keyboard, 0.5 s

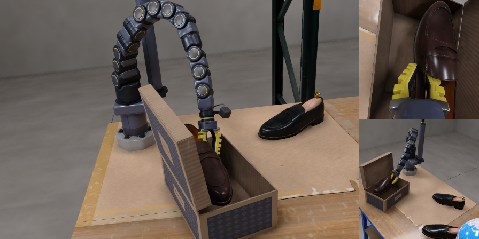R 27 579 921, 1 85 -52, -91 -21 -36, 2. Camera 741, -5 45 89, 99 11 0

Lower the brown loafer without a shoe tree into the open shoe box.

> a3 f77 s2 x2
